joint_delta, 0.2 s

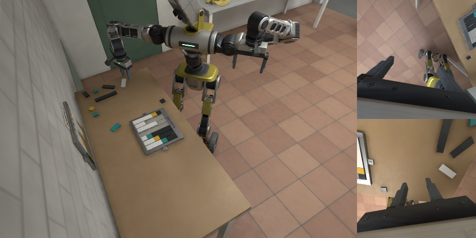R joints 69 91 -58 132 98 -98 60, 290 -344 167, -1 0 -100, -31 -95 0, 46. L joints 170 67 -132 107 -54 115 -143, 301 349 377, 0 0 -100, 0 -100 0, 110. Torso joints 414. Base. Camera 1160 377 975, -60 -27 -75, -36 93 -5

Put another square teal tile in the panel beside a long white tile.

R466553474440473553388499 B500500500
